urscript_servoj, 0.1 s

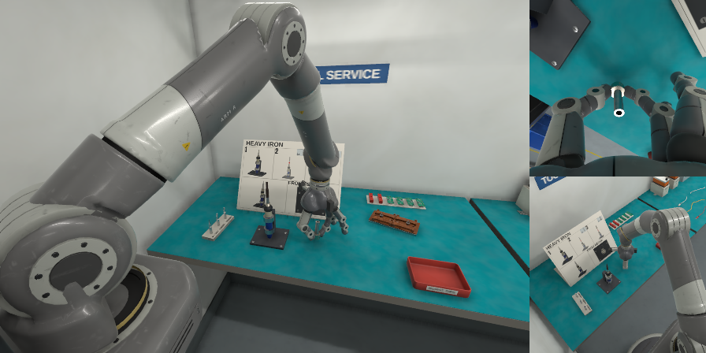R joints 31 54 10 90 -24 44 22, 607 -245 45, -1 1 -100, 65 -76 -1, 16, tips 0 -21 175, 30 95 176, 0 18 177, -30 94 177. Torso joints 825. Base. Camera -97 -284 590, 87 26 -43, 26 -96 -5
servoj([0.5448, 0.9340, 0.1703, 1.5677, -0.4159, 0.7760, 0.3918])
rq_move(228)
set_thumb([0.000, -0.021, 0.175])
set_index([0.030, 0.095, 0.176])
set_middle([0.000, 0.018, 0.177])
set_ring([-0.030, 0.094, 0.177])
set_torso([0.825])
set_base([0.000, 0.000, 0.0000])

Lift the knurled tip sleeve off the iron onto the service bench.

servoj([0.5220, 0.9658, 0.1446, 1.5641, -0.3914, 0.7309, 0.4720])
rq_move(253)
set_thumb([0.000, 0.001, 0.165])
set_index([0.030, 0.094, 0.176])
set_middle([0.000, -0.016, 0.159])
set_base([0.000, 0.000, 0.0005])
